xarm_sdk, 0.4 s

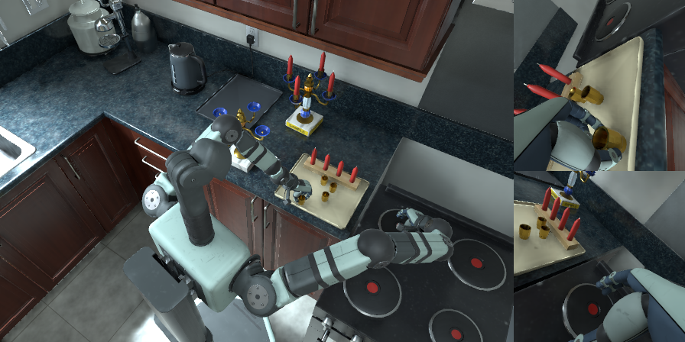R 580 -366 150, -12 23 -97, 90 44 0, 74, tips 12 -4 104, 20 83 105, 5 83 105, -8 34 55. L 517 -11 32, 0 1 -100, -86 51 0, 14, tips 13 -20 104, 13 -56 105, 5 -37 60, -8 -34 54. Base. Camera -175 -429 1212, 45 43 -78, 68 -74 -1
right.set_servo_cartesian([580.2, -365.5, 150.0, -179.8, -14.9, 115.7])
right.set_gripper_position(782)
right.move_thumb(12.5, -3.9, 104.4)
right.move_index(20.1, 83.0, 105.3)
right.move_middle(5.2, 82.8, 105.4)
right.move_ring(-8.2, 33.9, 55.3)
left.set_servo_cartesian([516.8, -11.3, 32.1, 179.9, 0.5, -120.5])
left.set_gripper_position(149)
left.move_thumb(12.9, -19.6, 104.4)
left.move_index(13.0, -56.0, 105.1)
left.move_middle(4.9, -36.6, 60.0)
left.move_ring(-8.3, -33.9, 53.8)
base.move(0.0, 0.0, 0.0)

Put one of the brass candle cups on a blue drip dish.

right.set_servo_cartesian([580.4, -365.6, 149.9, -179.8, -14.9, 115.8])
right.set_gripper_position(784)
right.move_thumb(12.4, -4.6, 104.6)
right.move_index(20.1, 82.4, 105.3)
right.move_middle(5.2, 83.0, 105.4)
right.move_ring(-8.2, 34.0, 54.9)
left.set_servo_cartesian([520.9, -4.1, 56.7, 180.1, 0.7, -119.3])
left.set_gripper_position(0)
left.move_thumb(13.6, -30.3, 102.5)
left.move_index(14.1, -44.0, 102.1)
left.move_middle(4.9, -36.6, 56.7)
left.move_ring(-8.3, -33.9, 51.0)
base.move(-0.1, 0.1, 0.0)
